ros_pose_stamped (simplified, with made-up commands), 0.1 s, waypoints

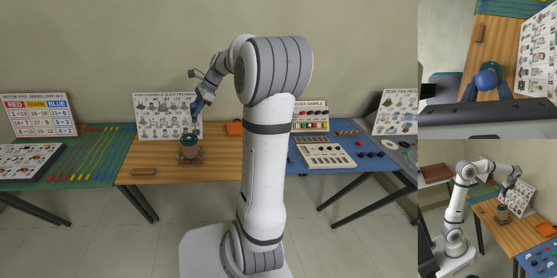R 571 78 317, -3 52 -86, 100 6 0, 33. Base. Camera 3 133 710, 69 -15 -71, -21 -98 0
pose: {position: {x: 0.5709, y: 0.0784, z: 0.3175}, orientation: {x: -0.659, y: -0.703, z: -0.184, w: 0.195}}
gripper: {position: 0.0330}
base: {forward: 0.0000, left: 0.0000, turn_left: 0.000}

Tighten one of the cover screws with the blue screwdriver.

pose: {position: {x: 0.5714, y: 0.0797, z: 0.3074}, orientation: {x: -0.659, y: -0.703, z: -0.184, w: 0.196}}
gripper: {position: 0.0003}
base: {forward: -0.0002, left: -0.0001, turn_left: 0.001}
